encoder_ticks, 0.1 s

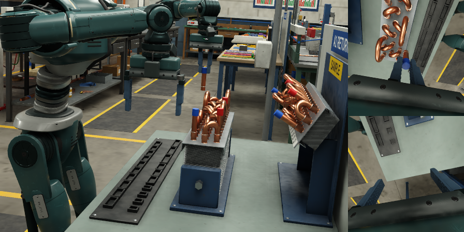R joints 86 80 -77 108 -88 98 -62, 396 -408 302, 0 1 -100, 100 0 0, 110. L joints 105 44 -96 104 -78 92 -31, 450 182 332, 0 -1 -100, -100 0 0, 17. Torso joints 484. Base. Camera 626 -1542 536, -15 97 -21, 98 17 6
3022,2957,1170,3275,1048,3163,1343,110,3243,2550,956,3226,1157,3090,1695,17,484,0,0,2048

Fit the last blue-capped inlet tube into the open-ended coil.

3020,2958,1169,3275,1046,3160,1343,110,3235,2604,928,3196,1134,3079,1608,0,485,0,0,2048
